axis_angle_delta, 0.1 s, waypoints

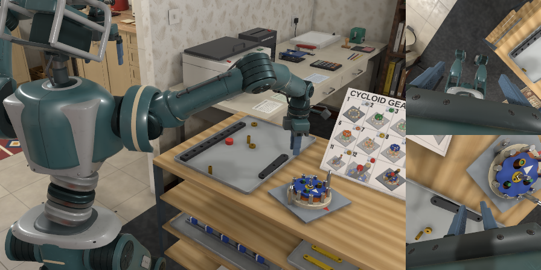R 301 -633 117, -1 -1 -100, -98 -22 1, 28. L 351 27 372, 0 0 -100, 0 -100 0, 110. Base. Camera -868 -559 780, 86 17 -47, 19 -98 -1

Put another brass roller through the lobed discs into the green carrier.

right position: 13.4 10.4 -1.6; rotation: 0.01 -0.06 -1.00 8.8
left position: 0.0 0.0 0.0; rotation: -0.77 0.62 0.13 0.1
base: 0.0 0.0 0.0
